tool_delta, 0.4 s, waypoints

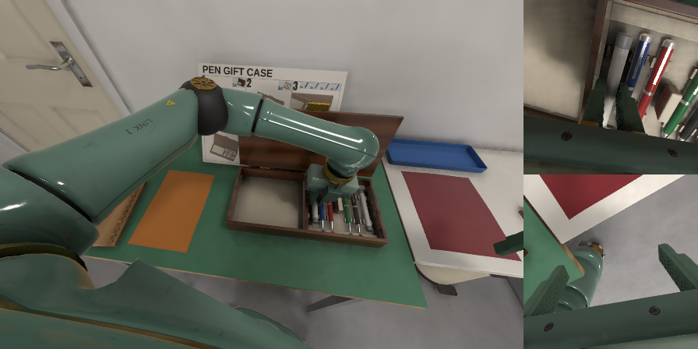R 488 354 86, 0 100 0, 92 0 -39, 110. L 148 467 273, -15 99 2, 98 15 -13, 14. Base. Head 23 52. Camera 508, 0 79 62, 100 0 0

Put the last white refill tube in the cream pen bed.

R500500500 L500500503500500500510 B500500500
